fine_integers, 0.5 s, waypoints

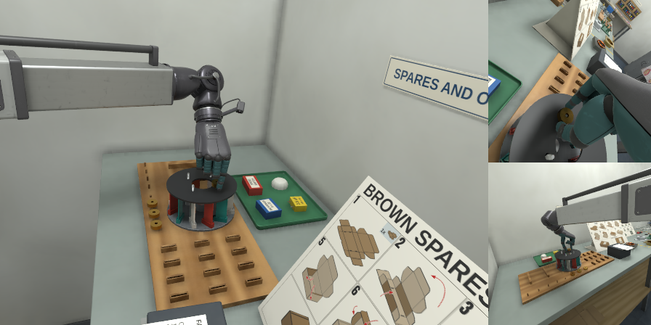R 751 -17 962, 0 0 -100, -24 -97 0, 6, tips 15 28 122, 15 67 123, 7 32 73, -8 28 66, -17 31 57. Base. Camera 439 -605 1335, 49 76 -43, 86 -50 9
75091,-1704,96152,-31175,3770,4,587,1483,2818,12226,1536,6660,12280,681,3151,7260,-785,2839,6628,-1651,3053,5681,0,0,0

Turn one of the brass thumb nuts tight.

75128,-1736,96071,-28426,-13303,-22,1418,1514,2257,12210,1540,7196,12285,681,3201,7725,-785,2840,7039,-1698,3053,6238,3,-4,-1
